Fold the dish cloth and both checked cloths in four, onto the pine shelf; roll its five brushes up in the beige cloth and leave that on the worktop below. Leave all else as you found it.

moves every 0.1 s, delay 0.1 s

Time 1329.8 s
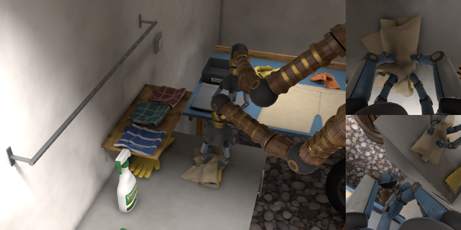C536 R566799664488593465405500532073t500468679i475500613m500561681r514500653e585722585 L546815601499600500588501547077t500551680i548500680m500454680r454500680e608741516

Lm500480498
hold
hold
hold
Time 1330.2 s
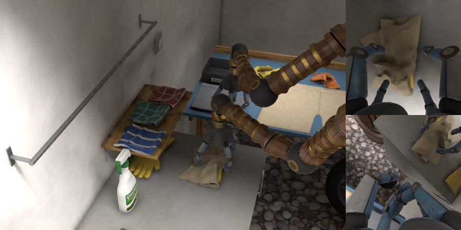C536 R566799664488593465405500532073t500468679i475500613m500561681r514500653e585722585 L546815601499600500588501547139t500579679i579500679m500421679r421500679e608741516

L500499499
hold
L500500498
hold
L500500499
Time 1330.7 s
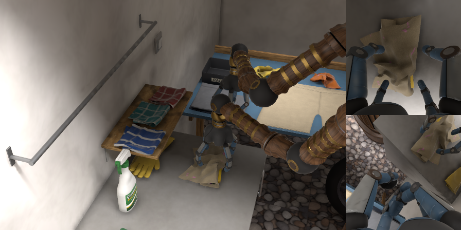C536 R566799664488593465405500532073t500468679i475500613m500561681r514500653e585722585 L545815601499600500588501547140t500580679i579500679m500420679r420500679e608741516

hold
hold
L501500498
hold
L500500499
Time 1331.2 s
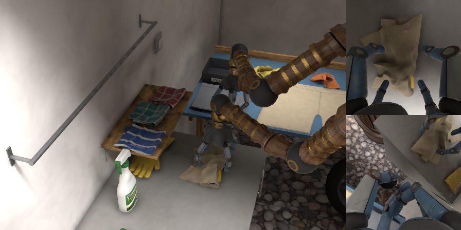C536 R566799664488593465405500532073t500468679i475500613m500561681r514500653e585722585 L545816601499600500588501547140t500580679i579500679m500420679r420500679e608741516

L500500499
hold
L501500499
hold
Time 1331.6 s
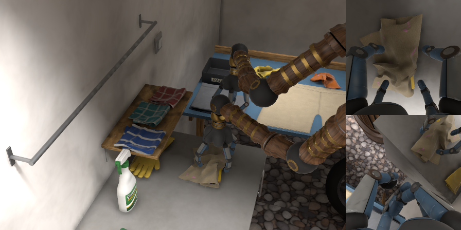C536 R566799664488593465405500532073t500468679i475500613m500561681r514500653e585722585 L545816601499600500588501547140t500580679i579500679m500420679r420500679e608741516

L500500499
L500500499
hold
L501500499
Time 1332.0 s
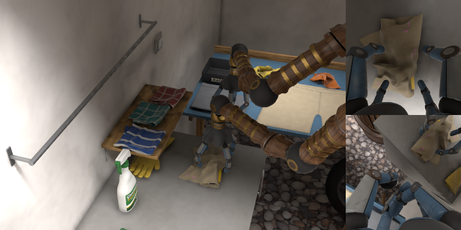C536 R566799664488593465405500532073t500468679i475500613m500561681r514500653e585722585 L545817601499600500588501547140t500580679i579500679m500420679r420500679e607741516

hold
L501500498
L500500498
hold
